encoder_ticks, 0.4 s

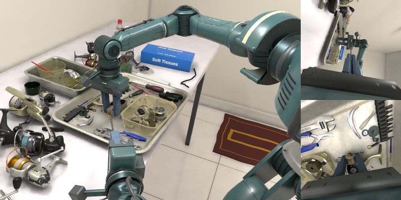R joints 64 81 -74 100 88 -85 -18, 383 -446 21, -9 5 -100, 58 -81 -9, 28. L joints 47 4 -56 70 -55 52 -171, 454 -187 121, -18 -98 0, 0 0 100, 2. Torso joints 288. Camera 620 299 530, -38 -77 -51, -92 39 10
2773,2966,1206,3180,3054,1083,1848,28,2588,2096,1411,2843,1418,2636,97,2,288

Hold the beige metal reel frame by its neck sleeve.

2796,2974,1227,3192,3067,1040,1852,0,2588,2096,1411,2843,1418,2636,97,0,288
